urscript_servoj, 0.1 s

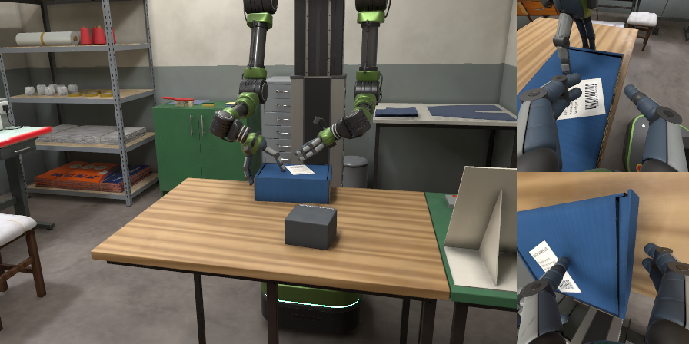R joints 5 12 72 64 -95 81, 526 -106 878, -2 41 -91, 5 -91 -41, 107, tips 0 -58 148, 12 66 146, -12 66 147. L joints -4 -5 91 60 -107 1, 426 -8 927, 30 -82 -49, -95 -27 -12, 61, tips 0 40 146, 12 -38 146, -12 -38 147. Torso joints 739. Base. Camera 1974 222 1344, -93 -23 -30, -23 97 -2
servoj([0.0928, 0.2151, 1.2619, 1.1100, -1.6582, 1.4204]) # right
rq_move(39) # right
set_thumb([0.000, -0.058, 0.148]) # right
set_index([0.012, 0.066, 0.146]) # right
set_middle([-0.012, 0.066, 0.147]) # right
servoj([-0.0779, -0.0834, 1.5959, 1.0506, -1.8706, 0.0202]) # left
rq_move(131) # left
set_thumb([0.000, 0.040, 0.146]) # left
set_index([0.012, -0.038, 0.146]) # left
set_middle([-0.012, -0.038, 0.147]) # left
set_torso([0.739])
set_base([0.000, 0.000, 0.0000])

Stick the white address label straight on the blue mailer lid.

servoj([0.1370, 0.2218, 1.2543, 1.0963, -1.6977, 1.3989]) # right
rq_move(33) # right
set_thumb([0.000, -0.063, 0.147]) # right
servoj([-0.0904, -0.1203, 1.6451, 1.0544, -1.7407, 0.1418]) # left
rq_move(120) # left
set_thumb([0.000, 0.043, 0.146]) # left
set_index([0.012, -0.041, 0.146]) # left
set_middle([-0.012, -0.041, 0.147]) # left
